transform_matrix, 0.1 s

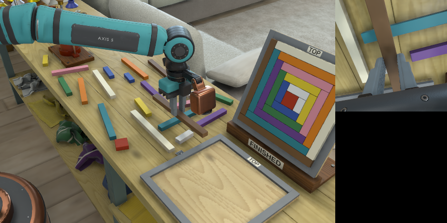R 762 -297 79, 0 -1 -100, 99 14 0, 21. Base. Camera 329 -1047 719, 37 71 -60, 88 -47 -1
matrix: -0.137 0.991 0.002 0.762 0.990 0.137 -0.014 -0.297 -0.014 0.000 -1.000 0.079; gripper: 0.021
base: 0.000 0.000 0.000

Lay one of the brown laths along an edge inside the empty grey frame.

matrix: -0.136 0.991 -0.001 0.731 0.990 0.136 -0.022 -0.358 -0.021 -0.004 -1.000 0.080; gripper: 0.000
